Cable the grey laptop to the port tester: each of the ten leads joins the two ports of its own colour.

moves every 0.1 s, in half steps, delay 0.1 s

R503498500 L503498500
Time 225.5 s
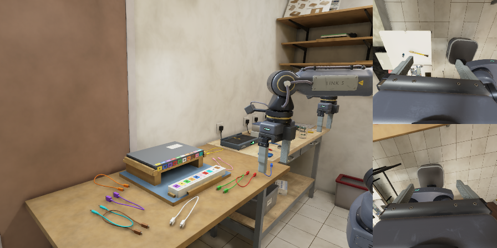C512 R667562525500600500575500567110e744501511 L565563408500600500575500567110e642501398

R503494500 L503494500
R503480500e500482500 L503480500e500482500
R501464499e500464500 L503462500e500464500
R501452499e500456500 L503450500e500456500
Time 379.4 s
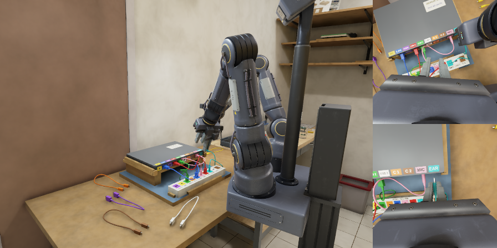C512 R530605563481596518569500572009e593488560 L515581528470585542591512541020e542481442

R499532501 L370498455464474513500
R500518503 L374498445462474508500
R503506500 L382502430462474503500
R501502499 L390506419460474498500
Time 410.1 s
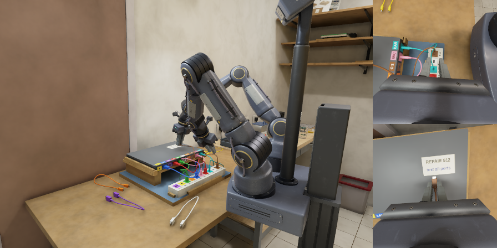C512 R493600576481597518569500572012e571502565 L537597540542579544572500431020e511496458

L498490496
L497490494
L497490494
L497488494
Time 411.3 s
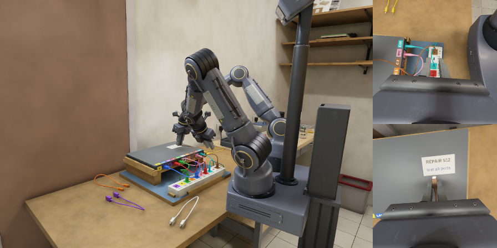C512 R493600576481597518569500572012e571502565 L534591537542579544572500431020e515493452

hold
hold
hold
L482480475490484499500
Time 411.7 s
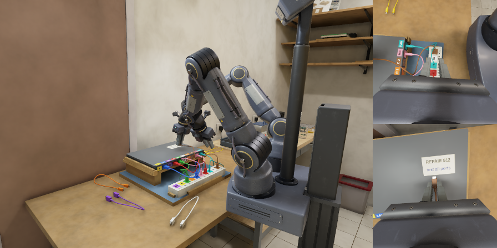C512 R493600576481597518569500572012e571502565 L534590537542579544572500431020e515492451

L459460450480466498500
L438446431473452497500
R506498497 L421444423469444495514
R519498482 L404450427469438495500
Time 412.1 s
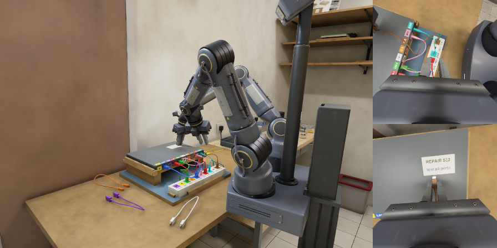C512 R493600576481597518569500572012e571502565 L523581526532585541588489454020e525487442

R537496466 L393462433469434495500
R554496452 L381476443470432497500
R565496443 L373492455473430499500
R567496440 L369508468476434502500
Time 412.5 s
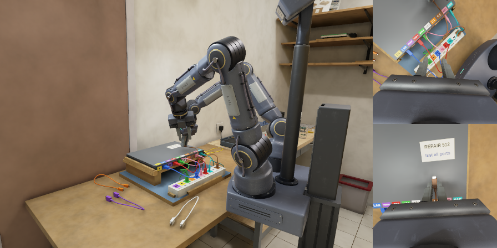C512 R502599567481596518569500572012e575497562 L498574512516593533598482505034e531485435

R565496440 L370520477480438503500
R565502443500500497500 L371532483482440505500
R562508446 L372544484483442503500
R541528462 L381560487486448503500
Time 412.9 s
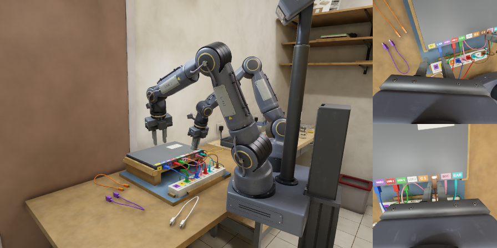C512 R516599554482597519569499572012e583491556 L470579508501597523585487551034e523488444

R521548481e474512492 L389574487489454506500
R507550496e466518498 L398588489490458507500
R500534503e472514498 L412594489493464507500
R500520503e482508499 L420602488496470507500
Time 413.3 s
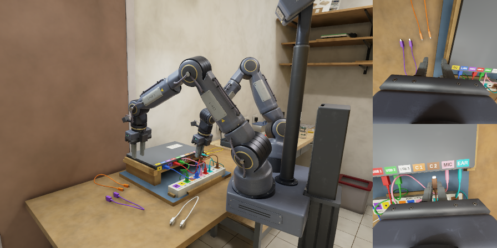C512 R519608551482597518569499572012e579492553 L446596505492599513563495577034e510497458

R500512500 L426606488496474507500
L442590492497478506500
L457568496499484504500
L476542497499490504500
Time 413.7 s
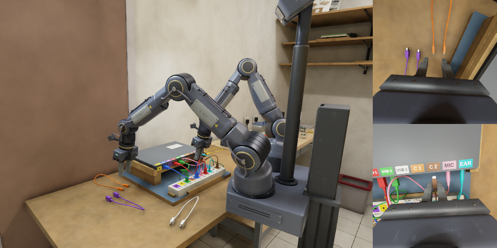C512 R519611551482597518569499572012e577493553 L431616503486599508548499588034e498511468

L487522499500494503500
L494508500
L500502500
hold
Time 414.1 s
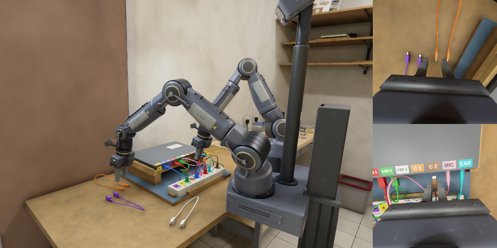C512 R519611551482597518569499572012e577493553 L428621503485599508544500590034e494516471

hold
hold
R499498504 L499516504500496500490
R495498509 L497534509500494500500
R489498512 L497546509500494500500
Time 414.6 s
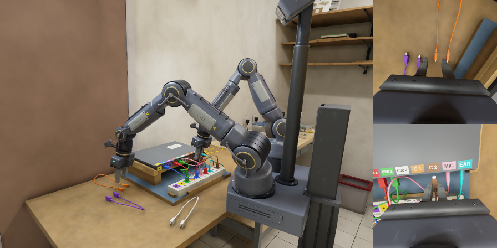C512 R518611551482597518569499572012e577493553 L428624504485599508543500590034e494517471

R488498513 L496546507500494500500
R493500510 L499538504
L500526503
L501514501
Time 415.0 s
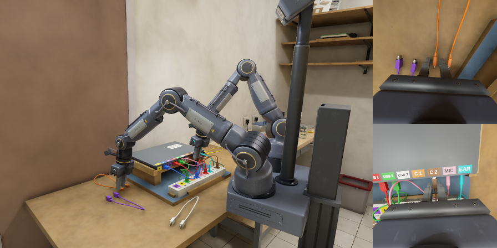C512 R517611553483597518569499573012e576494555 L427633505485599507540500592024e491524475

L501508501
hold
hold
L501498499500500500476
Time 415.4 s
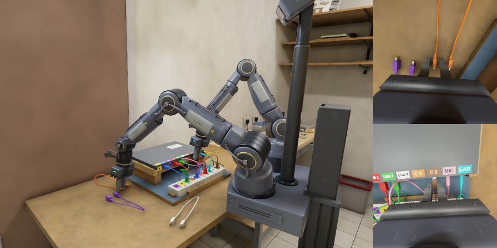C512 R517611553483597518569499573012e576494555 L427635505485599507540500592024e490526475

hold
L501498501
hold
hold
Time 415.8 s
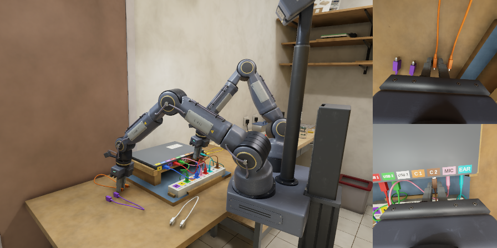C512 R517611553483597518569499573012e576494555 L427635505485599507540500592010e490526475

hold
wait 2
R493500510 L520490491499484501500
R489498512 L536484482499466501500
R488498513 L539486479500454500500
